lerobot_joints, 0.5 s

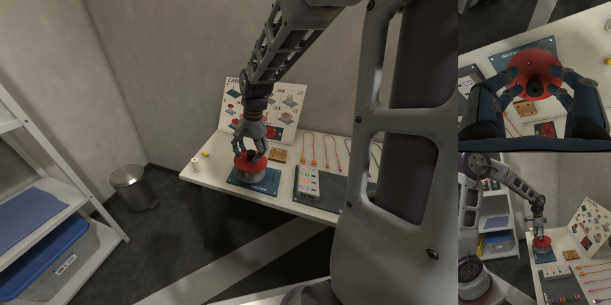R joints -3 17 116 0 47 -41, 770 23 129, 0 0 -100, 72 69 0, 48, tips 18 -32 146, 18 32 146, -18 30 147, -18 -30 146. Torso joints 331. Base. Head -10 39. Camera 322 175 514, 77 -14 -63, -17 -98 0
{"j1.pos": -2.8, "j2.pos": 16.6, "j3.pos": 116.1, "j4.pos": 0.1, "j5.pos": 47.2, "j6.pos": -40.8, "grip.pos": 38, "thumb_x.pos": 18.4, "thumb_y.pos": -32.0, "thumb_z.pos": 146.3, "index_x.pos": 18.4, "index_y.pos": 31.7, "index_z.pos": 146.5, "middle_x.pos": -18.4, "middle_y.pos": 29.7, "middle_z.pos": 146.6, "ring_x.pos": -18.4, "ring_y.pos": -30.0, "ring_z.pos": 146.4, "t1.pos": 330.7, "forward.pos": 0.0, "left.pos": 0.0, "turn_left.pos": 0.0, "pan.pos": -10.0, "tilt.pos": 38.8}

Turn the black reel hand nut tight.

{"j1.pos": -0.2, "j2.pos": 16.1, "j3.pos": 116.9, "j4.pos": 0.3, "j5.pos": 47.0, "j6.pos": -113.4, "grip.pos": 38, "thumb_x.pos": 18.4, "thumb_y.pos": -32.5, "thumb_z.pos": 146.3, "index_x.pos": 18.4, "index_y.pos": 31.7, "index_z.pos": 146.5, "middle_x.pos": -18.4, "middle_y.pos": 30.1, "middle_z.pos": 146.5, "ring_x.pos": -18.4, "ring_y.pos": -30.2, "ring_z.pos": 146.3, "t1.pos": 330.7, "forward.pos": -0.2, "left.pos": 0.0, "turn_left.pos": 0.0, "pan.pos": -10.0, "tilt.pos": 38.8}
